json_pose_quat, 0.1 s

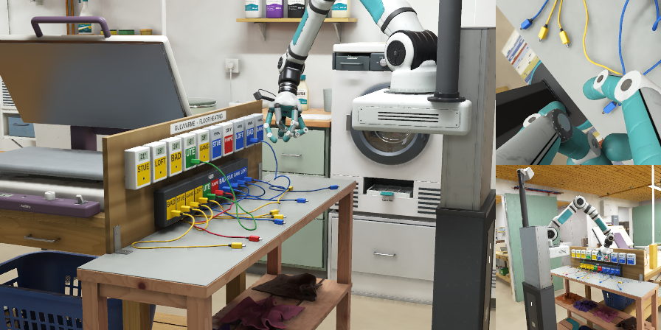R 488 -166 206, -6 50 -87, -21 -85 -48, 39, tips 0 28 100, 19 -6 146, 16 22 108, -16 22 108, -20 -6 146. Base. Camera -346 2102 562, 38 -91 -18, -92 -38 0
{"arm": {"position": [0.488, -0.166, 0.206], "rotation": [0.253, -0.961, 0.096, 0.054], "gripper": 0.039, "thumb": [0.000, 0.028, 0.100], "index": [0.019, -0.006, 0.146], "middle": [0.016, 0.022, 0.108], "ring": [-0.016, 0.022, 0.108], "little": [-0.020, -0.006, 0.146]}, "base": [0.000, 0.000, 0.000]}

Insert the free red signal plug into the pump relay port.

{"arm": {"position": [0.474, -0.122, 0.200], "rotation": [0.246, -0.967, 0.015, 0.070], "index": [0.019, -0.005, 0.146], "little": [-0.019, -0.006, 0.146]}}
